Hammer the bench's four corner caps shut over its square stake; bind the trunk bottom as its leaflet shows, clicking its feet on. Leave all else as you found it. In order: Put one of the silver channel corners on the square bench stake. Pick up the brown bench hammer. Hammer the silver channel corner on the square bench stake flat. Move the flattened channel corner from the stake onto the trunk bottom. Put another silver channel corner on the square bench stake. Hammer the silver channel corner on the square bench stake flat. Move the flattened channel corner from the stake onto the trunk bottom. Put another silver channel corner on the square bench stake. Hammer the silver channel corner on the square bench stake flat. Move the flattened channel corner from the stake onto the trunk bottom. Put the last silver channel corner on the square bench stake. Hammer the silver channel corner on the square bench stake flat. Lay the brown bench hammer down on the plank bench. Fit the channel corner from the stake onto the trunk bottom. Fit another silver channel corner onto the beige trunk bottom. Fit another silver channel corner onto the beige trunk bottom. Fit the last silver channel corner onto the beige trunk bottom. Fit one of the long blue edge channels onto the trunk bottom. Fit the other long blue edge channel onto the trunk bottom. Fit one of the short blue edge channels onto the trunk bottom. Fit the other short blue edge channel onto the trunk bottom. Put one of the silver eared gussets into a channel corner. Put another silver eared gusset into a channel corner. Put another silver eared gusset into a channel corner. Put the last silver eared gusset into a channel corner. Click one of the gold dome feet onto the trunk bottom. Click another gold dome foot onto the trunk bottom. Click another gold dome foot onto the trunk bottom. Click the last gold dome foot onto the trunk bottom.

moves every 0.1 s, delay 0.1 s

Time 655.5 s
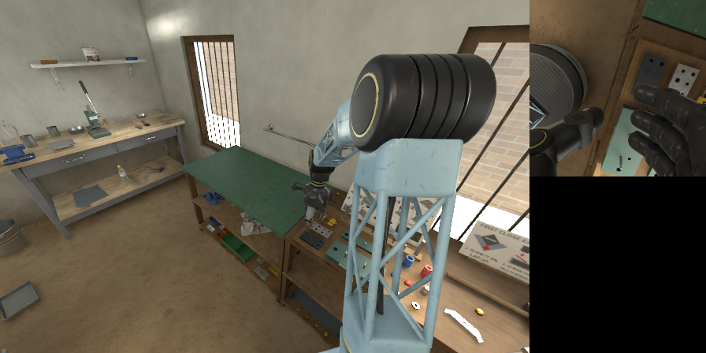C533 R550655409500600500546500589028t500473676i530525678m500525678r470524679e547515318 E488533

B525498425
B524498427
R500500500 B522498430
B521498435
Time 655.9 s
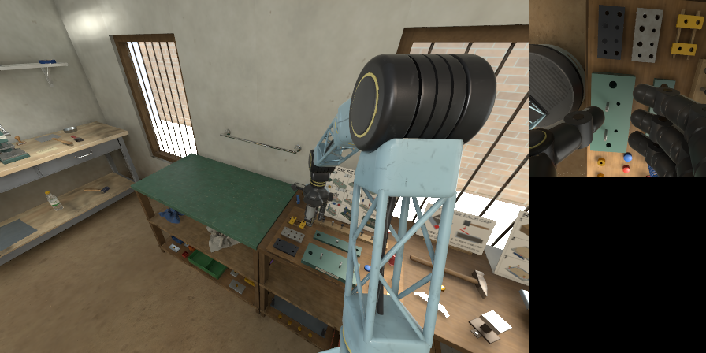C533 R550655409500600500546500589028t500473676i530525678m500525678r470524679e547515318 E488533

B519498440
B517498446
B515498452
B513498458
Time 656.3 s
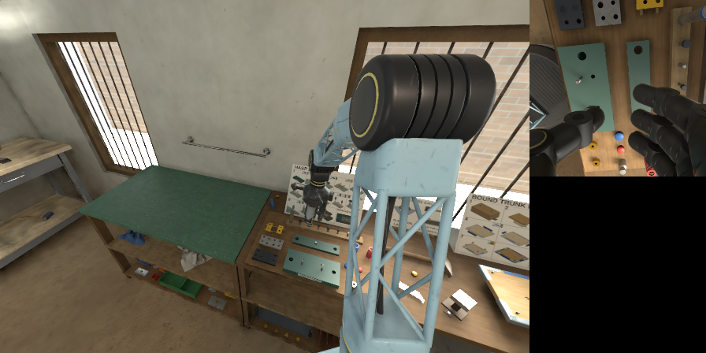C533 R550655410500600500546500589028t500473676i530525678m500525678r470524679e547515318 E488533

R499500500 B511498464
B509499471
B507499478
R499500500 B504499486
